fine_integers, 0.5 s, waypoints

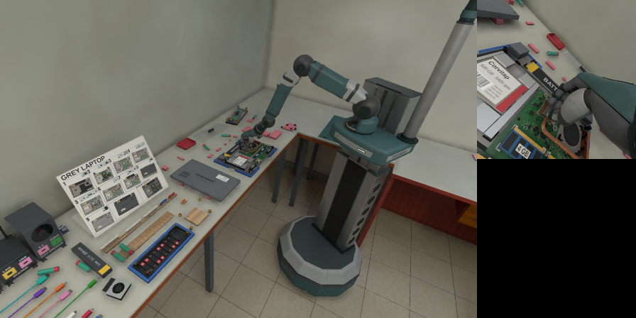R 360 -476 844, 1 1 -100, 50 -87 0, 10, tips 14 33 124, 24 58 125, 6 58 125. Base. Camera 1159 641 1737, -45 -68 -58, -85 52 5
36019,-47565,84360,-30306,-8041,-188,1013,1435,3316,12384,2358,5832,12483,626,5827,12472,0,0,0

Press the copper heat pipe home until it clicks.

35963,-47589,86867,-30321,-8060,-153,1412,1469,3204,12412,2425,6188,12551,625,6161,12478,4,0,1
